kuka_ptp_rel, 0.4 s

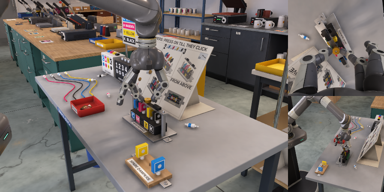R joints -65 42 -58 91 15 81 164, 585 255 998, 0 0 -100, -99 14 0, 22, tips 0 -23 176, 30 95 176, 0 22 178, -30 95 176. Torso joints 734. Camera 463 -561 1332, 12 92 -37, 99 -14 -2

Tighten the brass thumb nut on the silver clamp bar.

PTP_REL {A1 0.04, A2 -0.05, A3 0.01, A4 0.04, A5 -0.01, A6 -0.02, A7 -0.04}
GRIP(27.5)
SET_thumb({thumb_x 0.0, thumb_y -13.2, thumb_z 3.4})
SET_middle({middle_x 0.0, middle_y 18.8, middle_z 6.1})
